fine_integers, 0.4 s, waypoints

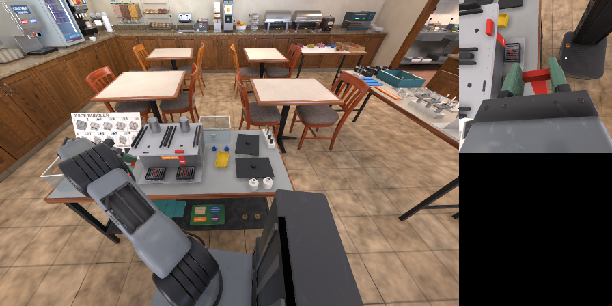R 410 -338 1021, -79 -23 -57, -29 96 0, 45. Base. Head -83 43. Camera -50 84 1529, 9 -73 -68, -99 -12 0
40956,-33811,102056,3175,-21623,1639,4480,0,0,0,-14510,7500

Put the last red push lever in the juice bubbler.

41581,-37901,102962,6957,-19046,4542,3535,-4,0,0,-14507,7499
